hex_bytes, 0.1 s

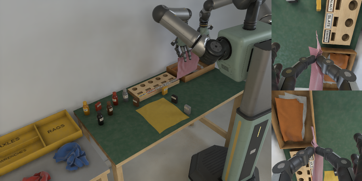R 456 784 1711, -1 100 1, 57 1 -82, 0, tips 0 -14 144, 23 78 145, 0 3 145, -23 78 145. L 277 802 1589, -1 100 1, -57 -1 82, 0, tips 0 9 146, 23 -77 145, 0 -8 148, -23 -78 145. Base. Camera 1083, -3 57 82, 100 6 0

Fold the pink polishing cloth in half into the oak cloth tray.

7C68248677F2801802FFF8008008008008008008008008008008008008337E3868800800800FFF800800800800800800800800800800800800800800800
